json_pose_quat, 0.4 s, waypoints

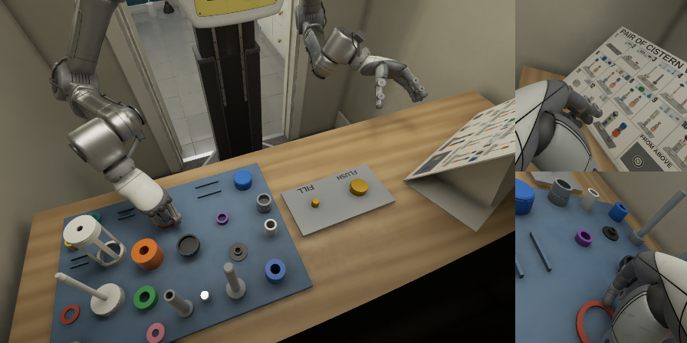R 459 -320 17, 0 0 -100, 84 54 0, 30, tips 14 19 124, 16 83 126, 7 47 73, -11 45 66. L 399 361 133, 89 -6 -46, -7 -100 0, 104, tips 9 10 133, 25 -112 135, 6 -113 135, -11 -113 131. Base. Camera 845 -191 600, -59 18 -79, 33 94 -3
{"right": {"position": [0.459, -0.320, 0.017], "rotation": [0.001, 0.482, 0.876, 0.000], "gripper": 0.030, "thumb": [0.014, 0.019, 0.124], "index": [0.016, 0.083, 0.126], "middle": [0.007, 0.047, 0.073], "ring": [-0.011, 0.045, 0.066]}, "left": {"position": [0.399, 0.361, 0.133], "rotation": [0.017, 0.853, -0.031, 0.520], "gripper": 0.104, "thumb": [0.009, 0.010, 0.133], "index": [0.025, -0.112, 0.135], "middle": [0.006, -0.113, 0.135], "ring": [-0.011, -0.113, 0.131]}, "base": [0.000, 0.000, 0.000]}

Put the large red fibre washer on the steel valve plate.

{"right": {"position": [0.462, -0.310, 0.042], "rotation": [-0.002, 0.486, 0.874, -0.001], "gripper": 0.016, "thumb": [0.014, 0.028, 0.123], "index": [0.017, 0.073, 0.123], "middle": [0.007, 0.048, 0.069], "ring": [-0.011, 0.046, 0.062]}, "left": {"position": [0.398, 0.360, 0.134], "rotation": [0.019, 0.853, -0.030, 0.520], "middle": [0.007, -0.113, 0.135]}}
